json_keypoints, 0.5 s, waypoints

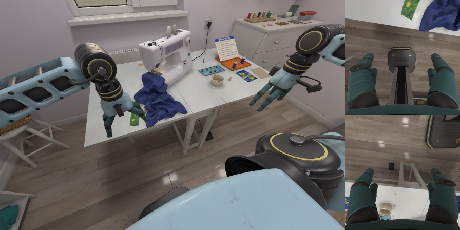R 237 -547 940, 0 0 -100, 0 100 0, 112, tips 19 -66 131, 19 66 131, -19 66 131, -19 -66 131. L 410 -6 927, 0 0 -100, 0 -100 0, 112, tips 19 66 131, 19 -66 131, -19 -66 131, -19 66 131. Base. Head -29 51. Camera 116 -32 1270, 56 -31 -77, -48 -88 0
{"right": {"points": [236.9, -546.5, 1060.0, 236.8, -612.7, 940.2, 236.7, -481.0, 939.8], "thumb": [18.6, -65.8, 131.2], "index": [18.6, 65.7, 131.2], "middle": [-18.6, 65.7, 131.2], "ring": [-18.6, -65.7, 131.2]}, "left": {"points": [410.2, -5.2, 1046.7, 410.2, -71.5, 926.9, 410.1, 60.2, 926.5], "thumb": [18.6, 66.1, 131.0], "index": [18.6, -66.1, 131.0], "middle": [-18.6, -66.1, 131.0], "ring": [-18.6, 66.1, 131.0]}, "base": [0.0, 0.0, 0.000], "head": [-0.500, 0.885]}

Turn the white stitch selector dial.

{"right": {"points": [238.4, -550.0, 1057.5, 238.3, -615.8, 937.5, 238.3, -484.1, 937.6]}, "left": {"points": [411.7, -8.8, 1046.2, 411.6, -74.6, 926.1, 411.5, 57.1, 926.3]}, "base": [56.2, -94.4, -0.054]}
